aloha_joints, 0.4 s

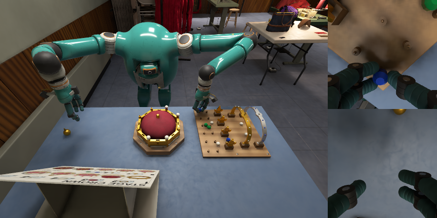R joints 112 65 -64 83 96 -103 -156, 576 -236 970, -1 -1 -100, -94 -34 1, 40, tips 0 -29 146, 12 28 147, -12 28 147. L joints 86 100 -65 130 -86 78 7, 385 324 838, -1 1 -100, 69 -72 -1, 9, tips 0 14 145, 12 -12 146, -12 -13 146. Torso joints 386. Base. Camera 993 180 1421, -72 -7 -70, -8 100 -2
[1.498, 1.738, -1.136, 2.275, -1.506, 1.353, 0.124, 0.07, 0.000, 0.014, 0.145, 0.012, -0.012, 0.146, -0.012, -0.013, 0.146, 1.954, 1.133, -1.125, 1.440, 1.683, -1.794, -2.716, 0.32, 0.000, -0.029, 0.146, 0.012, 0.028, 0.147, -0.012, 0.028, 0.147, 0.386, 0.000, 0.000, 0.000]

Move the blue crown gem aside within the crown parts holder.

[1.497, 1.738, -1.136, 2.275, -1.507, 1.352, 0.124, 0.11, 0.000, 0.017, 0.145, 0.012, -0.015, 0.146, -0.012, -0.016, 0.147, 1.954, 1.133, -1.125, 1.440, 1.683, -1.794, -2.716, 0.32, 0.000, -0.029, 0.146, 0.012, 0.028, 0.147, -0.012, 0.028, 0.147, 0.386, 0.000, 0.000, 0.000]
